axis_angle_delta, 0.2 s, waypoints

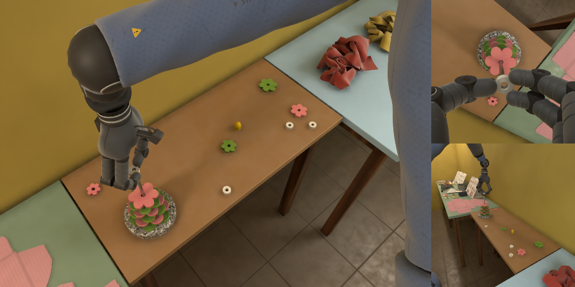R 609 -557 235, -1 6 -100, 19 98 6, 12, tips 0 -19 158, 15 16 160, -15 15 160. Base. Camera 378 -192 893, 8 -57 -82, -99 -13 0

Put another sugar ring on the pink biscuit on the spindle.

position: 0.0 0.0 -1.6; rotation: 0.83 0.55 0.00 1.2; gripper: 0.0; thumb: 0.0 0.6 -0.3; index: 0.0 -0.8 -0.5; middle: 0.0 -0.5 -0.3
base: 0.0 0.0 0.0
